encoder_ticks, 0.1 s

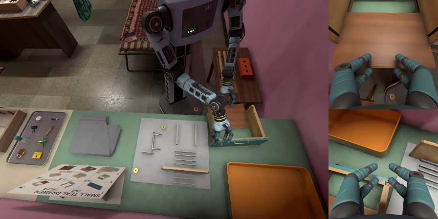R joints 24 -9 -16 71 -22 -59 121, 640 -118 136, 67 -11 -74, -16 -99 0, 22, tips 18 -19 131, 19 19 131, -19 19 131, -19 -19 131. L joints -3 30 -43 103 0 -43 120, 421 104 29, 59 -26 -77, -40 -91 0, 50, tips 19 33 131, 19 -33 131, -19 -33 131, -19 33 131. Torso joints 821. Base. Camera 727 -464 947, -45 16 -88, 44 90 -6
2315,1951,1871,2861,1797,1379,3428,22,18,-19,131,19,19,131,-19,19,131,-19,-19,131,2008,2393,1558,3215,2048,1561,3418,50,19,33,131,19,-33,131,-19,-33,131,-19,33,131,821,0,0,2048

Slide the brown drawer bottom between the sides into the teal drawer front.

2317,1952,1872,2847,1798,1387,3431,23,19,-19,132,19,19,131,-19,19,131,-19,-19,132,2092,2346,1535,3140,2083,1551,3398,51,19,33,131,19,-33,131,-19,-34,131,-19,34,132,821,0,0,2048
